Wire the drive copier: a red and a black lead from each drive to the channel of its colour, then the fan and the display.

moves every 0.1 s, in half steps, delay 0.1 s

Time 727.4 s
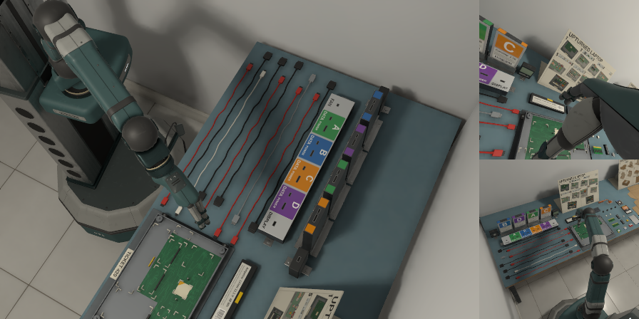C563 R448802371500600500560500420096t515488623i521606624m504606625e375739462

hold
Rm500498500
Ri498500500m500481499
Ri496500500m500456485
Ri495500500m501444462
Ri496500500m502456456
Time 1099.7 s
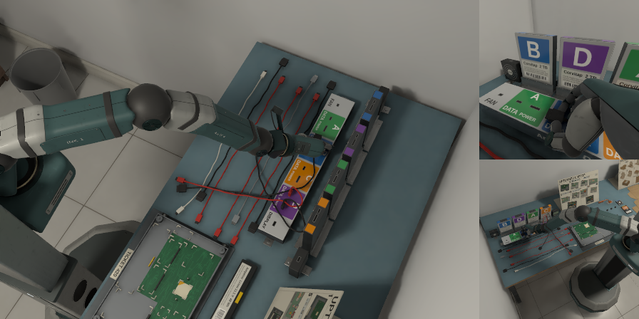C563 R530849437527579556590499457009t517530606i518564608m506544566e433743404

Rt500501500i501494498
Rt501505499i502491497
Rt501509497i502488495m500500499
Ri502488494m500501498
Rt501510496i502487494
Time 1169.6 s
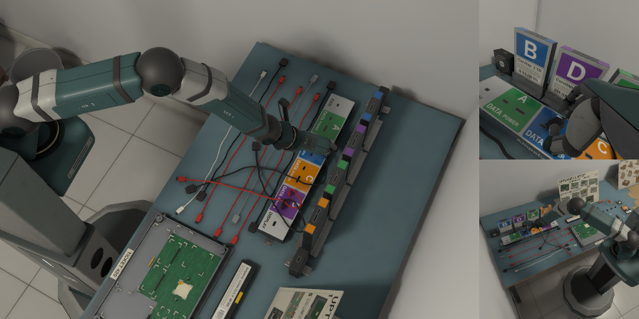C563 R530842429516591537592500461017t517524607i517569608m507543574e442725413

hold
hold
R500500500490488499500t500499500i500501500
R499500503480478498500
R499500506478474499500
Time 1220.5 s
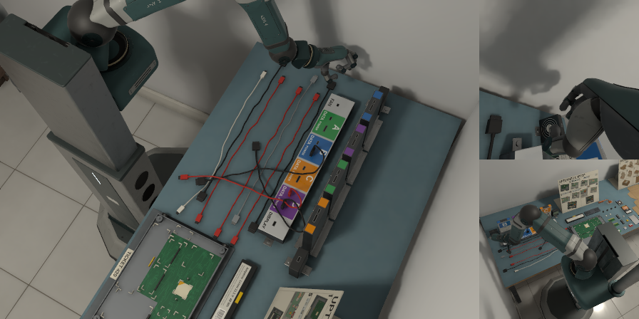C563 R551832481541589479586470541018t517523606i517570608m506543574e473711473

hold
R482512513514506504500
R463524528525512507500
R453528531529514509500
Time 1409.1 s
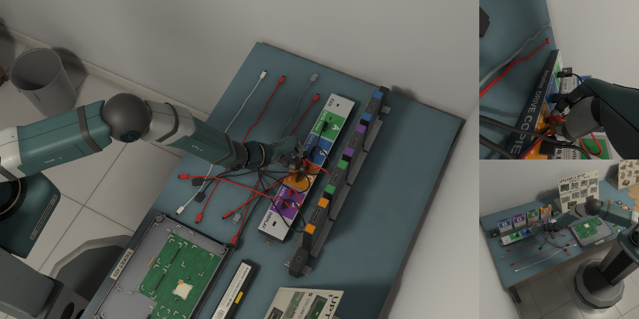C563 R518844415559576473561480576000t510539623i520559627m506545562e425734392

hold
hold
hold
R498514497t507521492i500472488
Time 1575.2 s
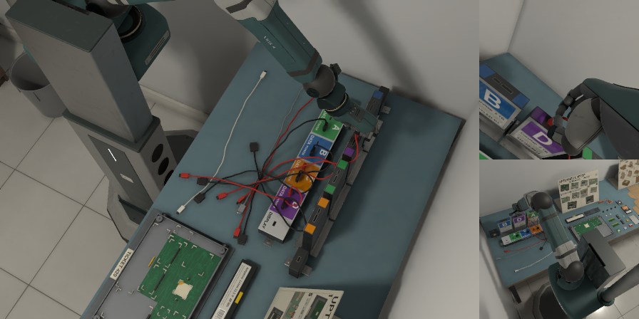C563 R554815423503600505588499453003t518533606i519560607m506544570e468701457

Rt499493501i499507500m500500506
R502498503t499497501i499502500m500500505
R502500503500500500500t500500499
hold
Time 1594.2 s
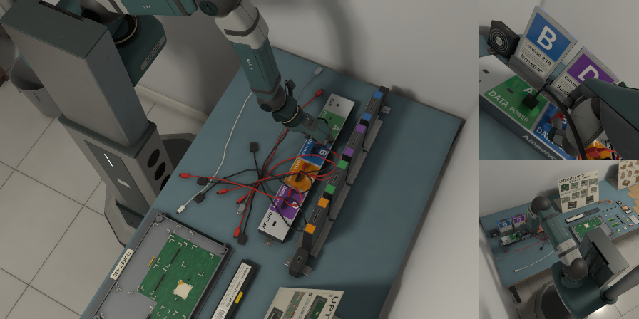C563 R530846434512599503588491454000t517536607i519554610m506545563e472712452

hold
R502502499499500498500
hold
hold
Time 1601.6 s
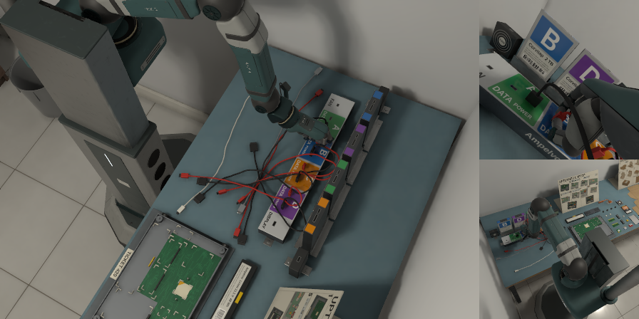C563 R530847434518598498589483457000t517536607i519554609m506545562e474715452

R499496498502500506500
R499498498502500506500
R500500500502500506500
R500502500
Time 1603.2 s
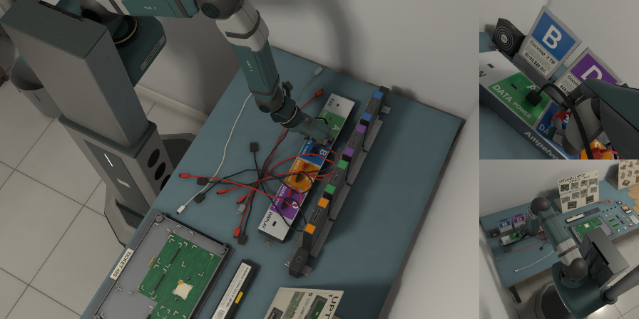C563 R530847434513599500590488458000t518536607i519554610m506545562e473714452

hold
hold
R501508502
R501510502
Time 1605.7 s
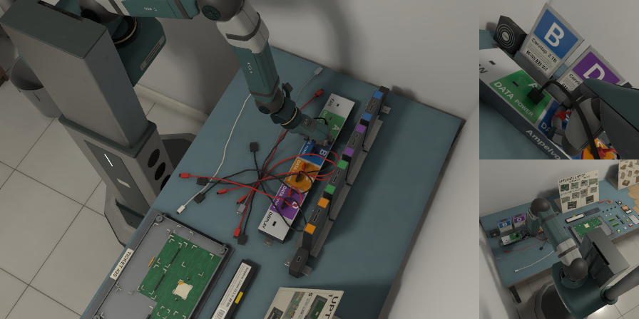C563 R530849434513599499590488458000t518536607i519554610m506545562e474716452

hold
R501512502
R501508502
R501504502
R501498502
R501496502
R501494502
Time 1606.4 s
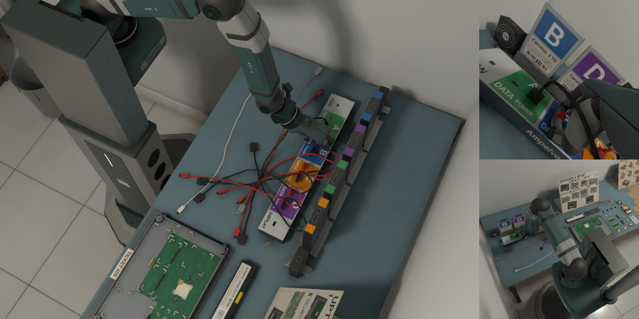C563 R530849434512599499590489458000t518536607i519554610m506545562e474715452

hold
Rt504529478i507473475
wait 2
R501498502t503526481i506475478m500500502
R501500502t501515490i503487488m500499505
R501500502500500500500t500500497i500502496m500499509
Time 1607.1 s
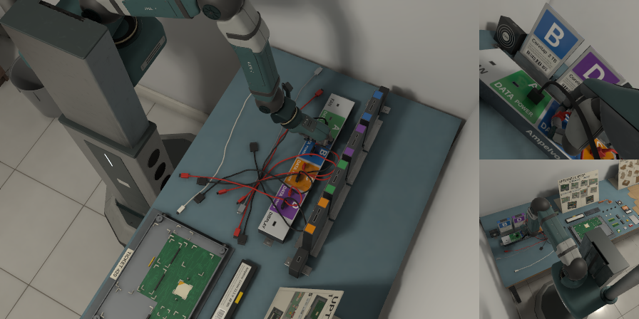C563 R530849434512599499590489458000t518537608i519554610m506545563e474715452

Rt499495499i499508497m500500508
Rt500493500i499509498m500500508
Rt500493500i499508499m500501507
Rt500497500i500503500
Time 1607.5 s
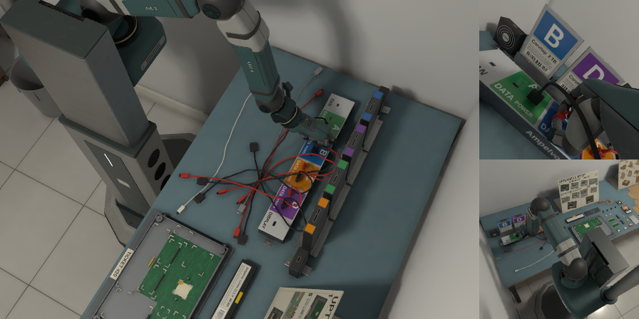C563 R530848434512599499590489458006t518532607i518562607m506544570e474715453

Rt499500500i500500501m499501506
Rt500501500m499501506
Rt500501500m499500507
R503502500t500497500i499502500
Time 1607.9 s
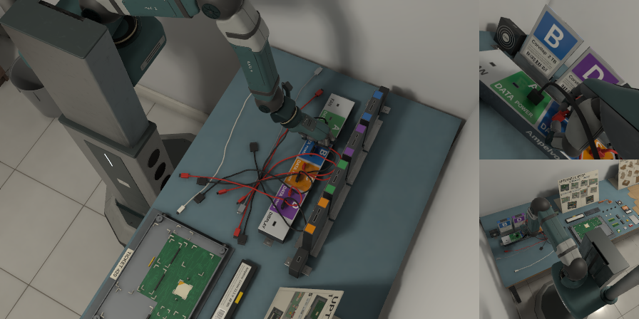C563 R530848434512599499590488458008t517531606i518564608m506544574e473715453

R503488500t500497500m500501504
R500470500
R500448500
R498432501m501501500
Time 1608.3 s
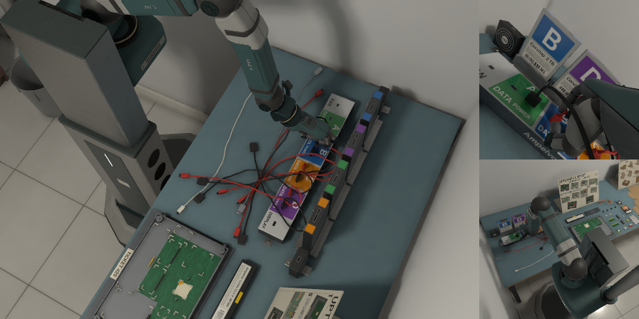C563 R530844434512599499590489458011t517528606i517566608m506544578e471709453

R493420508503504498500m500500497
R491424517508508494500m500500497
R495464532514514489500
R499512544520518484500m500499498
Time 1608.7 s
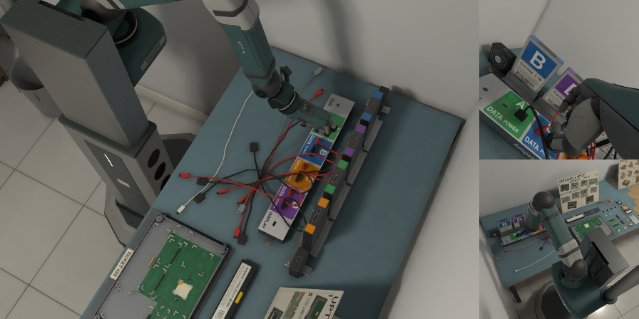C563 R529828437516599502588487454012t517528606i517566608m506544576e466698457

R501540550525520483500
R501544547525518483500m500500499
R498528530514512489500
R499510511506504495500
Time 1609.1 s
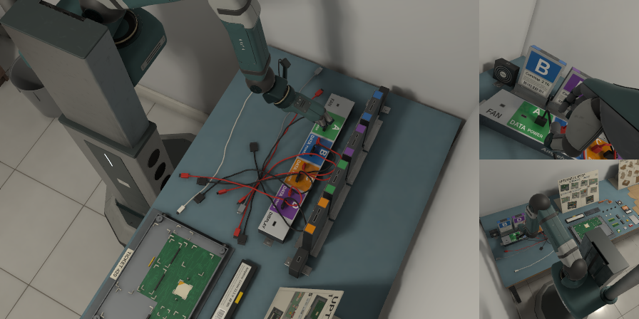C563 R529835447528595516579486441011t517528606i517566608m506543574e471705459

hold
hold
hold
hold
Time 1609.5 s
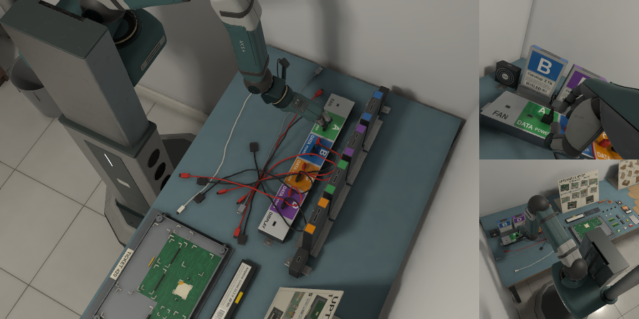C563 R530836448530594517579486440012t517528606i517566608m506544574e471705459

B503500500
B513500500
B525500500
B528500500
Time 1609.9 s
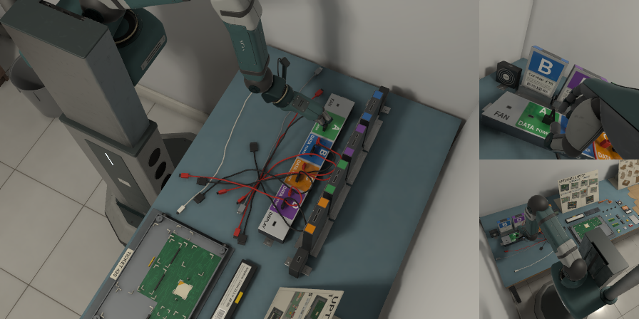C563 R531836450530594517579486440012t517528606i517566608m506544574e474705464

B519500500
hold
hold
hold
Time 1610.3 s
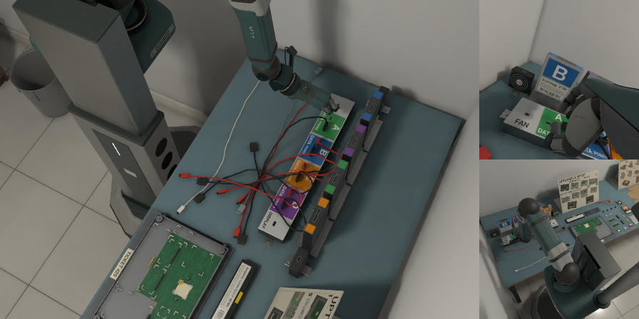C563 R534836456530594517579486440012t517528606i517566608m506544574e476705468

hold
hold
hold
hold
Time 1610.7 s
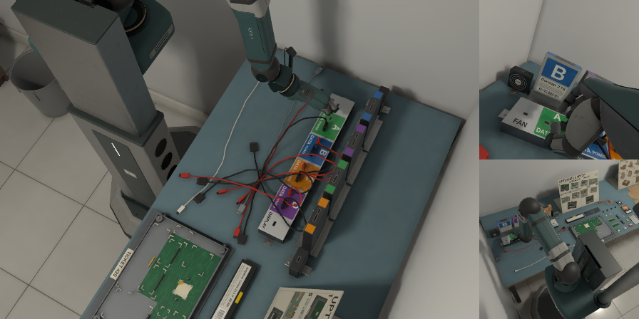C563 R534836456530594517579486440012t517528606i517566608m506544574e476705468

hold
hold
R500500503502502499500
R496502518509506493500
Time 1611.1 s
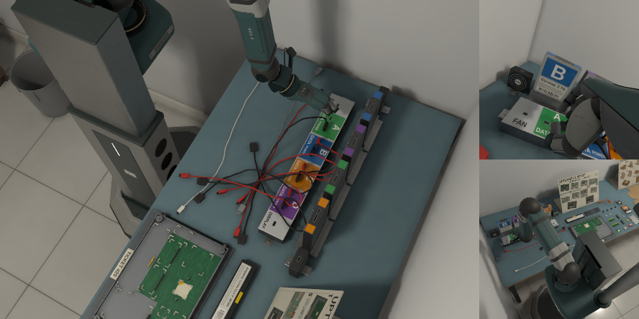C563 R534836456530594517579486440012t517528606i517566608m506544574e476705468

R492504535519512488500
R489508541524516486500
R489512541526516485500
R489522541526514485500
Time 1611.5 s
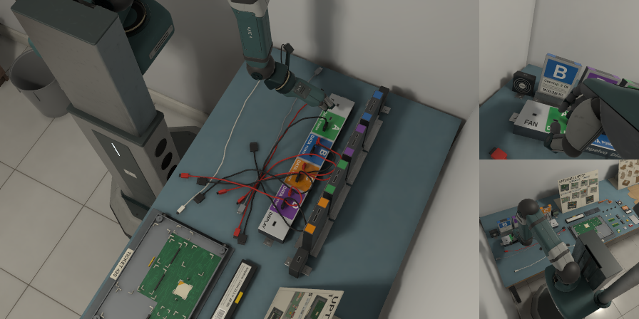C563 R533837464539588526571488431012t517528606i517566608m506544574e479709471

R487532541524514486500
R484542541524514486500
R481548538524514486500
R482544532521510488500
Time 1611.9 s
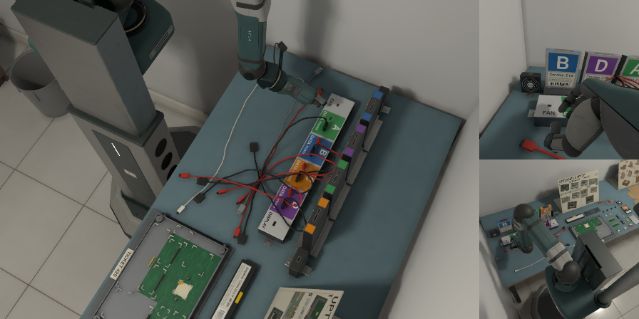C563 R530844472552577537563495422012t517528606i517566608m506544574e484720474

R483534524517508492500
R488520514511504494500
hold
R498500501500500500500
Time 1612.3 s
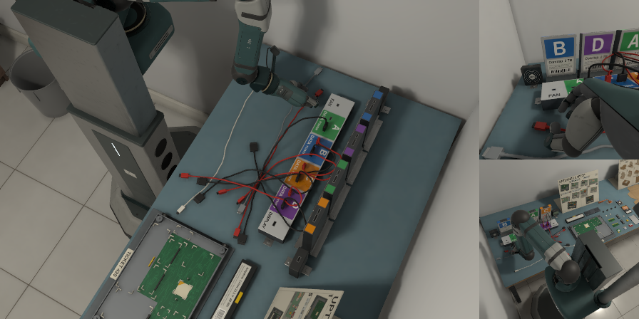C563 R528850477558570542559500419012t517528606i517566608m506544574e486727475

hold
R504502502500500500500
R520522512503498498500
R534540524505498493500
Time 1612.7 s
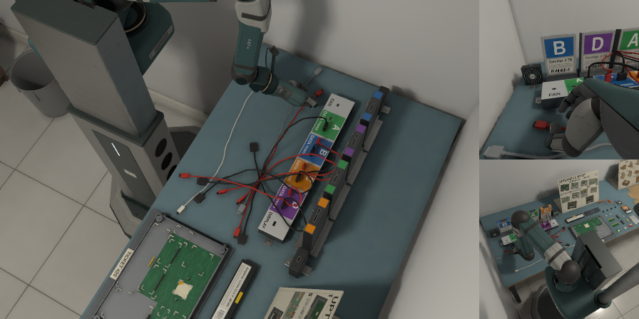C563 R528850477558570542559500419012t517528606i517566608m506544574e487729476

R534542527505498493500
R526532520503498495500
R513518510
R508506504502500499500
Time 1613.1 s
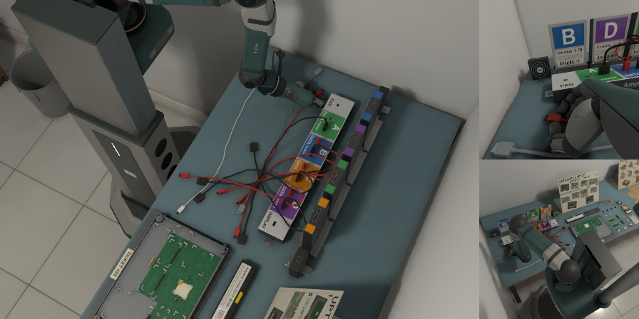C563 R534858482560566545560500420011t517528606i517565608m506544574e488738479

Rt500505500i501495500
R507504505
Ri501495500
Rt500503500i501495500
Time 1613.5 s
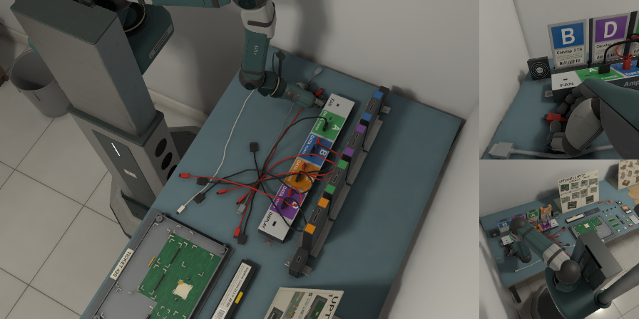C563 R534858481561566545560500420005t518531606i518560608m506543573e488738479

Rt499499500i500495500
Rt500502498i500496498m500500501
Rt500508496i501492495m500500497
Rt501512494i502489493
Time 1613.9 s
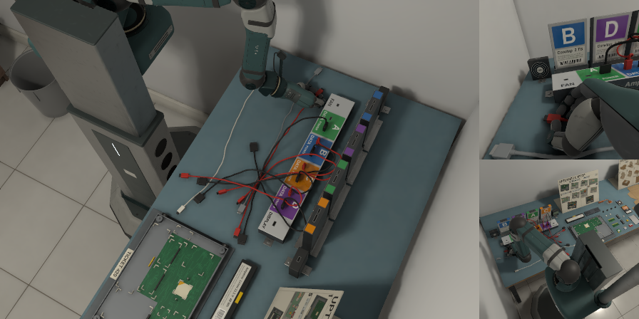C563 R535858482560566545560500420003t518532606i518557608m506543573e488737479

Rt501512495m500500497
Rm500500497
Rm500500497
Rt501512494i503488494m500500497
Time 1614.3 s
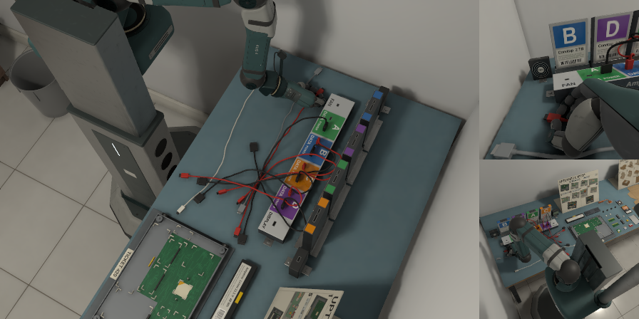C563 R535858482560566545560500420002t518533607i518558608m506544570e488738479

hold
Rm500500497
hold
hold
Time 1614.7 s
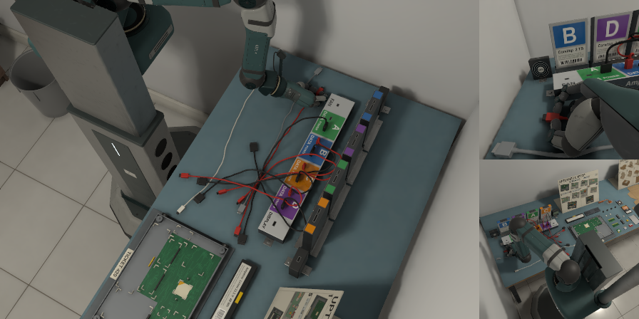C563 R535858482560566546560500420002t518533607i526556609m506544567e488738479

Rt501513493m500500497
hold
hold
Rm500501499
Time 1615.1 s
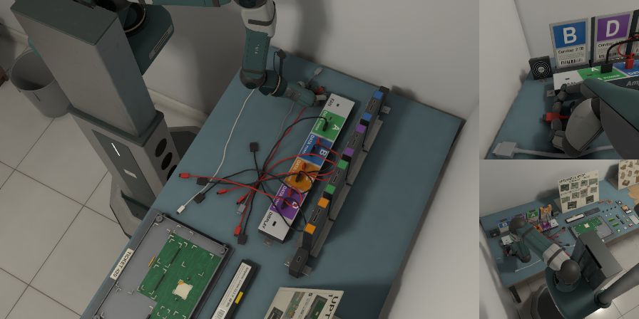C563 R535858482560566546560500420001t517534607i527556609m506544563e488737480

hold
hold
R500488497
R498468494
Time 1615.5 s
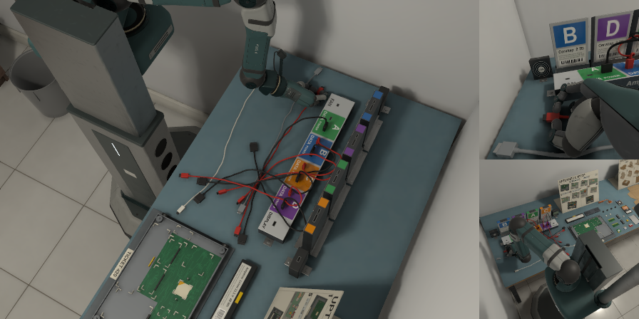C563 R535857483560566546560501420002t517534607i527556609m506545563e488736480

R494444492t502511494i494490494
R492428486500502500500t502507496i493493496
R495418471498506501500t502506497i494494497
R497414454498508504500i498492496
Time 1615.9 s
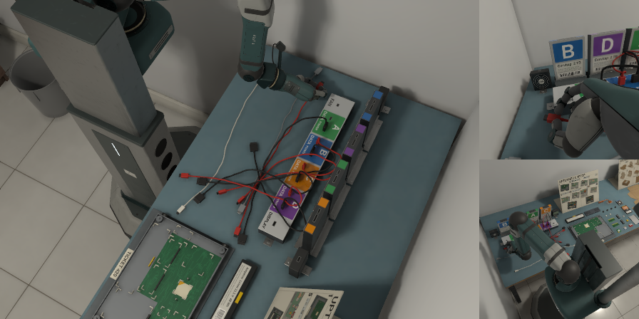C563 R534843479561566544558500419002t517534607i520558609m506545563e485722478

R494416444499512506500i500492495
R493422442499512506500t500506497
R493452462500508503500
hold
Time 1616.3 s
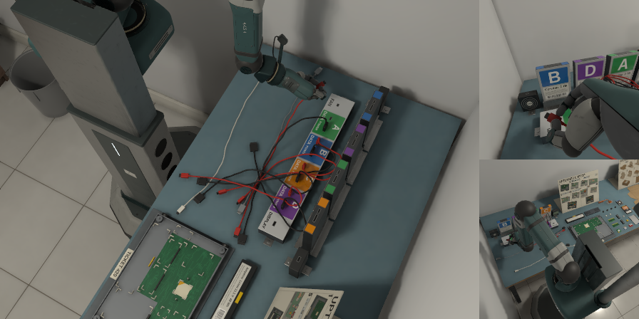C563 R532827468562568539552502415003t518533607i518557609m506545563e478706473

R500500497
hold
R500500500
hold
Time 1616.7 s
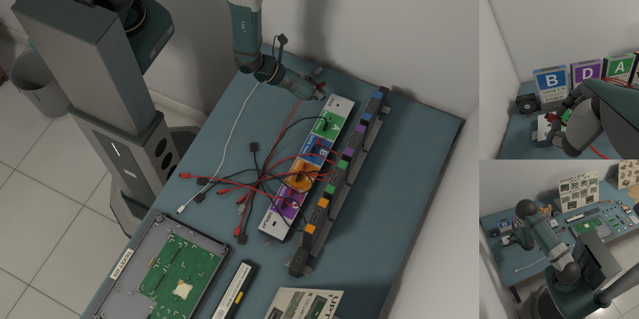C563 R532827468562568539552502415003t518533608i518557609m506545563e477705472

B498500500
Rt499507496 B493500501
B484500502
B475500503
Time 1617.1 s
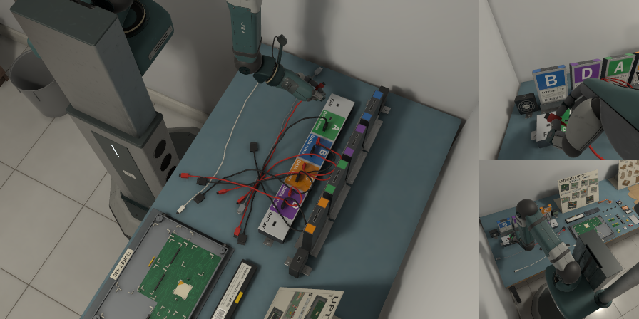C563 R531828466562569539552501415003t517533607i518557609m506545563e476706470

B467500504
B460500505
B454500505
B447500506
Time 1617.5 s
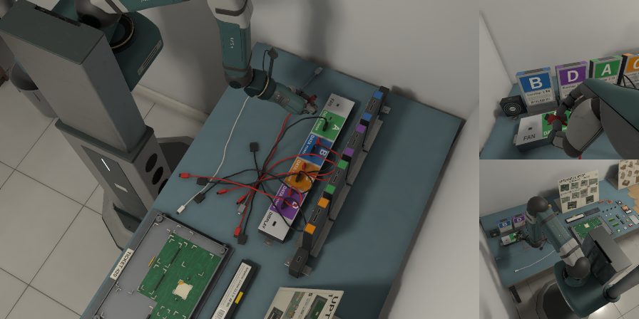C563 R524828453561569540553502415003t516533607i518557609m506545563e468706456

B441500507
B437499508
B434499508
B431499507
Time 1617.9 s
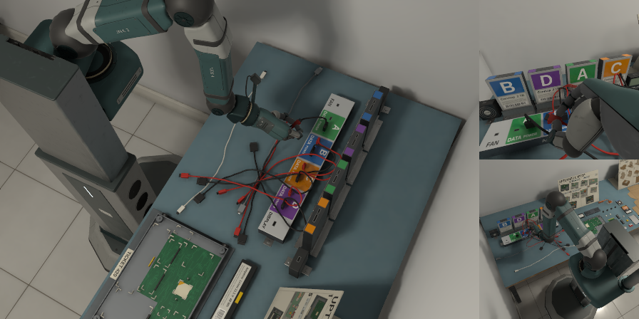C563 R511828433560568541555502417003t516533607i518557609m506545563e456706435

B428500506
B428500507
B428499508
B430499509
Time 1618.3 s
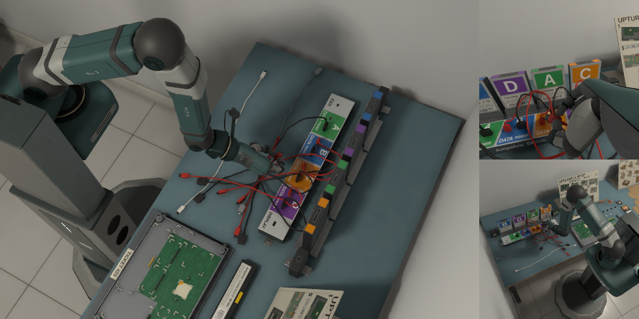C563 R498828408559568542557502418003t516533607i518557609m506545563e443706409

B432500507
B435500506
B439500507
B445500507
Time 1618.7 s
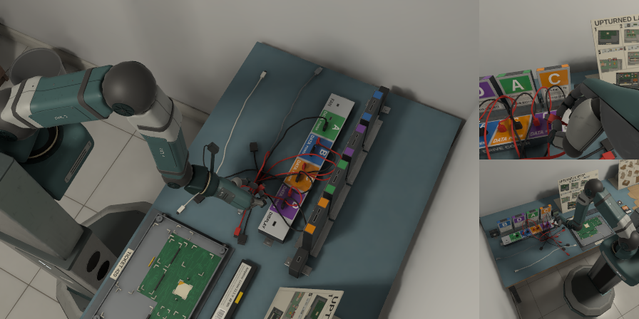C563 R486827385558568544559502419003t516533607i518557609m506545563e431706385

B451500506
B457500506
B464500504
B472500503
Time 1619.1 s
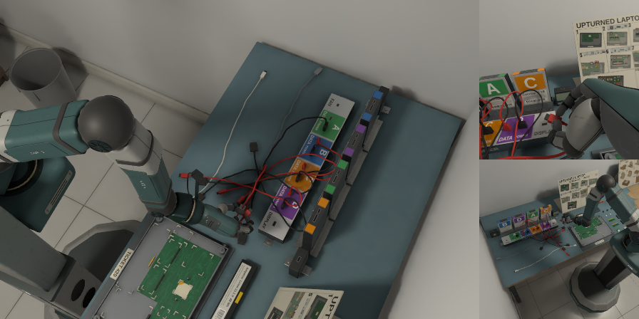C563 R479827370558568545560502420003t516533607i518557609m506545563e424706369

B481500502
B489500502
hold
hold
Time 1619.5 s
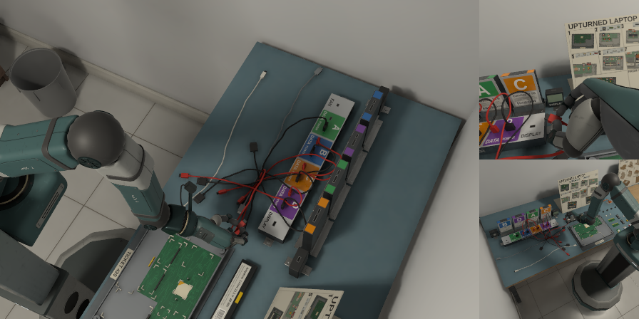C563 R477827365558568545560502420003t516533607i518557609m506545563e421706364

hold
hold
hold
R541478509495494503500
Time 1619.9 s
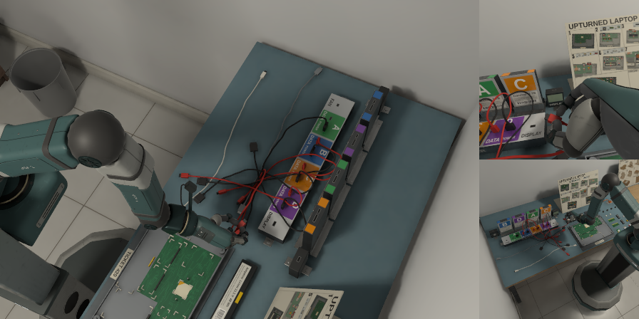C563 R477828365558568545560502420003t516533607i518557609m506545563e422706364

R582460521493488507500
R600454527491484508500
R602458530489484509500t500508495i502491495
R602466534489484509500t500510494i502490494
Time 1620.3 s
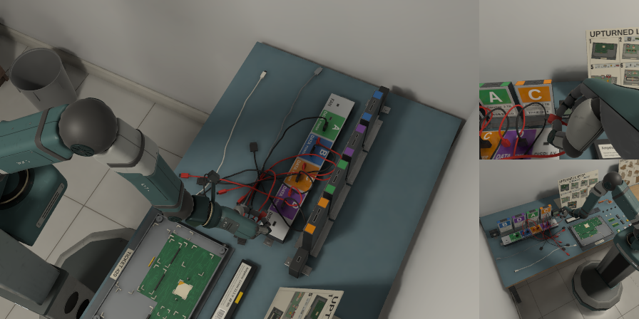C563 R496819371549574546568500427003t516533607i518557609m506545563e419700369

R603472539488482508500t500511494i502489494
R602476544488482508500t500512493i502488492
R599476551488482508500t501513493i503486492
R595474556488480508500
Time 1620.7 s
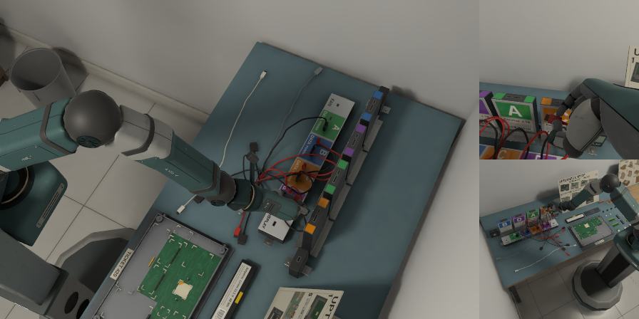C563 R517814380538581545577499437003t516533607i518557609m506545563e421703374

R590470559488480508500
R586466564486478509500
R580468570486476509500
R573480577486476509500
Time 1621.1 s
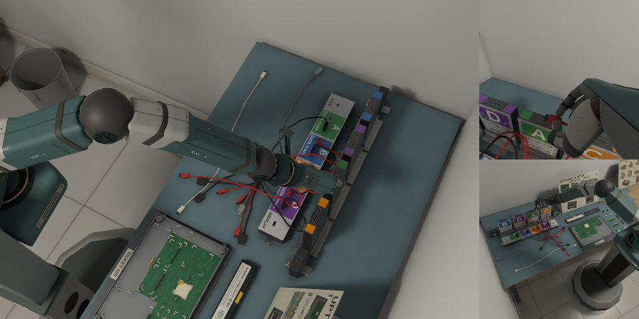C563 R535808394525587542587499450003t516533607i518557609m506545563e425711380

R564498578486476509500
R544522565489480505500
R525540543494488502500
R511546521498494501500t500513492i503486491
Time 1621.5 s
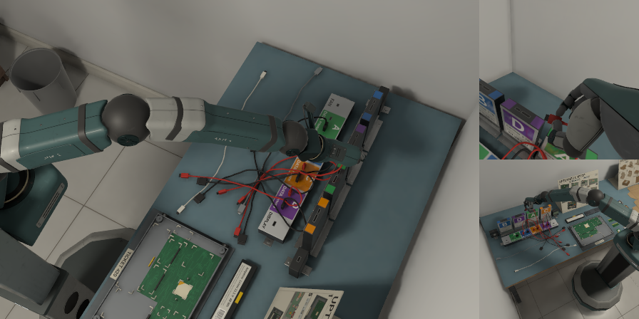C563 R545812407514592538593500463003t516533607i518557609m506545563e429727385

R504540507t500509494i503490493
R501524502t501506496i502492495
Ri501493495
Ri499493496
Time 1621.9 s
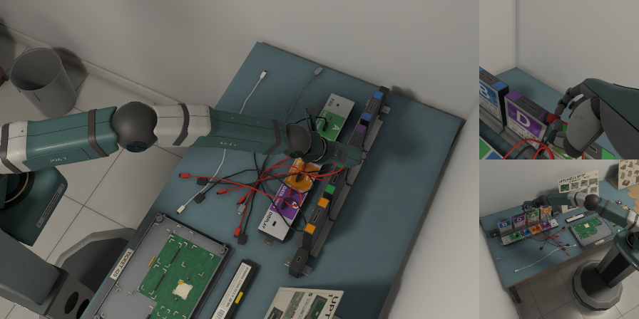C563 R545817408514592537593500464002t515534606i520557610m506545563e430733386

hold
hold
hold
hold
